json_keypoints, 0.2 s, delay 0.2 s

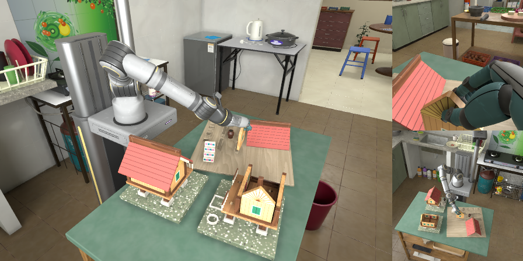R 518 156 147, -12 71 -70, 99 16 0, 5, tips 13 31 105, 18 49 106, 3 49 107. Base. Camera 813 -649 641, -46 72 -52, 84 54 -1
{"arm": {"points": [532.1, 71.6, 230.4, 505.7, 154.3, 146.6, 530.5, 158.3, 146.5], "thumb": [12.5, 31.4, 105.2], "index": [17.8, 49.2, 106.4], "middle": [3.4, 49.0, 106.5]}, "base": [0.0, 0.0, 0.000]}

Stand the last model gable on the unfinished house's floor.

{"arm": {"points": [534.5, 30.0, 266.9, 541.5, 116.0, 183.0, 561.1, 112.0, 182.9], "thumb": [12.8, 42.4, 101.8], "index": [17.6, 43.6, 105.0], "middle": [4.1, 43.8, 104.0]}, "base": [-0.1, -0.1, 0.000]}
